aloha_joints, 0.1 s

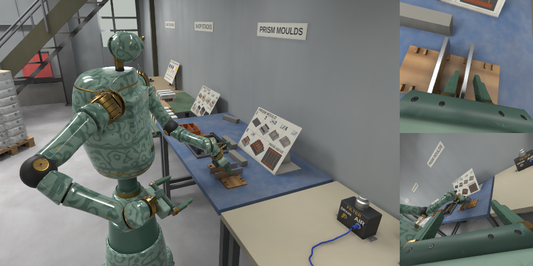R joints -54 65 20 108 -19 58 -121, 313 -350 240, 60 80 -7, 72 -58 -39, 110. L joints 30 5 -45 75 19 -94 -83, 528 116 48, 51 24 -83, 42 -91 0, 33. Torso joints 474. Base. Camera 432 -1158 807, -4 92 -39, 100 5 0
[0.526, 0.089, -0.792, 1.306, 0.339, -1.643, -1.446, 0.30, -0.947, 1.139, 0.344, 1.877, -0.328, 1.004, -2.118, 1.00, 0.474, 0.000, 0.000, 0.000]

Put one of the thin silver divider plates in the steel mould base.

[0.544, 0.089, -0.812, 1.235, 0.323, -1.570, -1.453, 0.24, -0.947, 1.139, 0.344, 1.877, -0.329, 1.004, -2.118, 1.00, 0.474, 0.000, 0.000, 0.000]
